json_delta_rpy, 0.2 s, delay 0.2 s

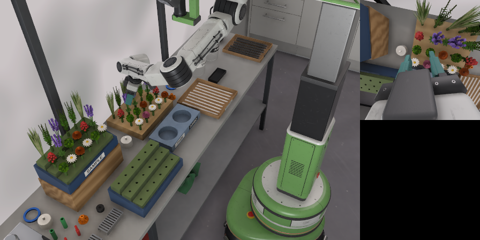R 706 265 961, 30 12 -95, 37 -93 0, 48. Base. Camera -285 1319 2192, 40 -59 -70, -85 -52 -5

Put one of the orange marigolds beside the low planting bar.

{"arm": {"position": {"x": 0.8, "y": -33.4, "z": 4.5}, "rotation": {"roll": -0.1, "pitch": -0.7, "yaw": -7.5}}}
